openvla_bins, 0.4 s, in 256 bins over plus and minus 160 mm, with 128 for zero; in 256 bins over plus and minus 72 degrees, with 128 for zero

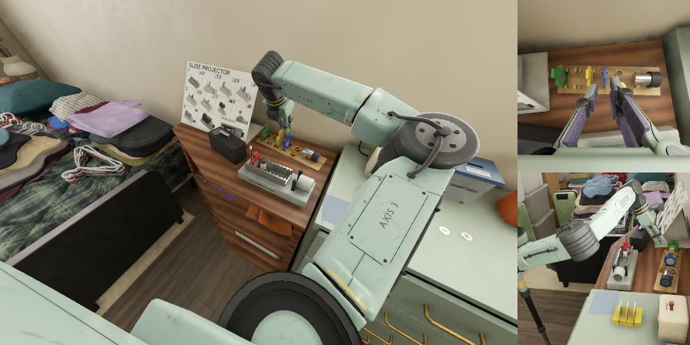R 98 -180 662, 29 31 90, 80 43 -41, 20. Camera 1322, 0 -69 -72

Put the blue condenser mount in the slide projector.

143 125 151 127 129 129 43
